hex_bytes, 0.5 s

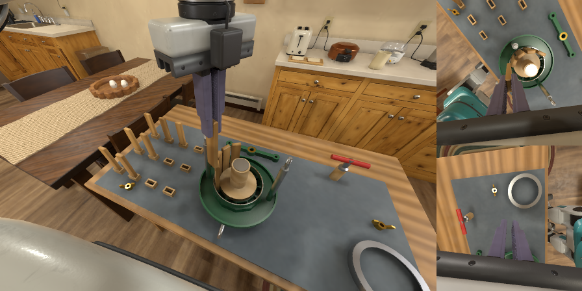R 406 207 118, 0 100 0, -62 0 -79, 12. L -13 187 230, 0 100 0, 76 0 65, 10. Base. Head 17 46. Camera 520, 0 72 70, 100 0 0

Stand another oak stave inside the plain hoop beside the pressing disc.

800800800800800800E8B6D5841C497FC8098A5FFE800800800800800
